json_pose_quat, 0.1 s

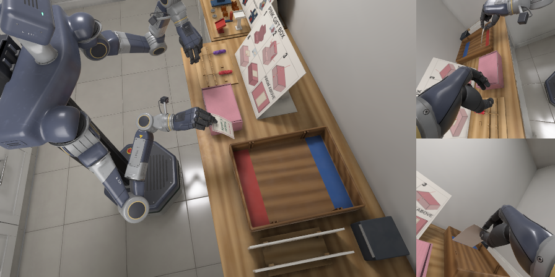R 511 -160 1057, 85 -15 -50, 49 -9 87, 0, tips 16 39 123, 17 51 124, 6 45 64, -10 42 57, -22 41 52. L 455 172 1055, 0 1 -100, -48 88 0, 28, tips 15 -25 125, 24 -68 125, 7 -68 126, -10 -40 66, -22 -39 59. Base. Camera 480 -616 1798, 1 47 -88, 99 -12 -5
{"right": {"position": [0.511, -0.160, 1.057], "rotation": [0.384, 0.665, 0.554, 0.322], "gripper": 0.000, "thumb": [0.016, 0.039, 0.123], "index": [0.017, 0.051, 0.124], "middle": [0.006, 0.045, 0.064], "ring": [-0.010, 0.042, 0.057], "little": [-0.022, 0.041, 0.052]}, "left": {"position": [0.455, 0.172, 1.055], "rotation": [0.001, -0.247, 0.969, 0.003], "gripper": 0.028, "thumb": [0.015, -0.025, 0.125], "index": [0.024, -0.068, 0.125], "middle": [0.007, -0.068, 0.126], "ring": [-0.010, -0.040, 0.066], "little": [-0.022, -0.039, 0.059]}, "base": [0.000, 0.000, 0.000]}

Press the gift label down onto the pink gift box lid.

{"right": {"position": [0.517, -0.137, 1.053], "rotation": [0.382, 0.662, 0.557, 0.324], "thumb": [0.017, 0.044, 0.121], "index": [0.018, 0.047, 0.123], "middle": [0.006, 0.045, 0.065], "ring": [-0.011, 0.042, 0.057], "little": [-0.021, 0.041, 0.053]}, "left": {"position": [0.469, 0.162, 1.052], "rotation": [0.001, -0.239, 0.971, 0.003], "thumb": [0.015, -0.025, 0.124], "index": [0.024, -0.069, 0.125], "little": [-0.021, -0.039, 0.059]}}
